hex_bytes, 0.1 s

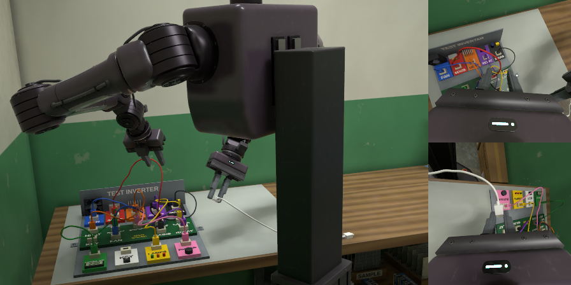R -18 461 1281, -40 79 -47, -84 -52 -16, 17. L -198 376 1386, 20 81 55, 97 -8 -24, 34. Base. Camera 1442, -1 23 97, 100 5 0

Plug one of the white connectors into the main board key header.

7A08397AA77A87C993FFF7E78DD7DC76E8638BDB18800800800
